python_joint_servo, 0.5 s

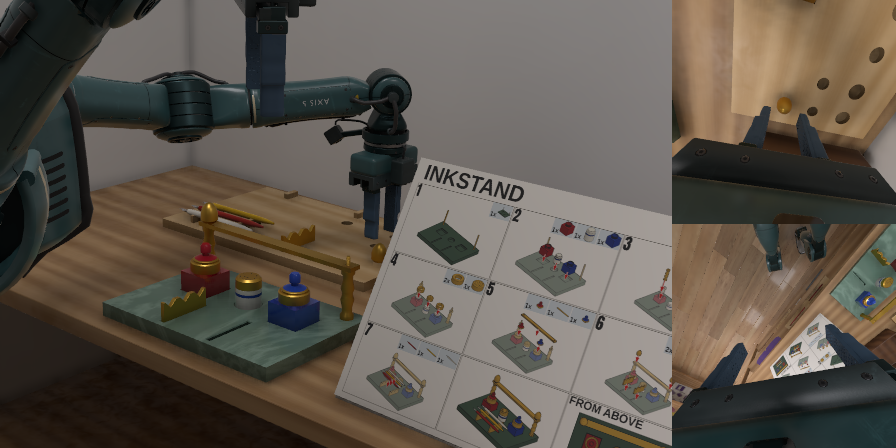R joints 147 33 -105 102 -41 98 -114, 332 -117 401, 0 0 -100, 0 100 0, 110. L joints 71 43 -57 49 -113 96 132, 578 441 71, 0 0 -100, 76 65 -1, 38. Torso joints 371. Base. Camera 213 -1132 613, 17 93 -32, 98 -17 3
right.servo_j([2.569, 0.575, -1.837, 1.779, -0.707, 1.718, -1.988])
right.gripper.move(0.110)
left.servo_j([1.243, 0.748, -1.000, 0.852, -1.974, 1.667, 2.301])
left.gripper.move(0.038)
torso.move(0.371)
base.move(0.000, 0.000, 0.000)

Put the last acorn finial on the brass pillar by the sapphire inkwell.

left.servo_j([1.199, 0.753, -0.998, 0.852, -1.970, 1.616, 2.294])
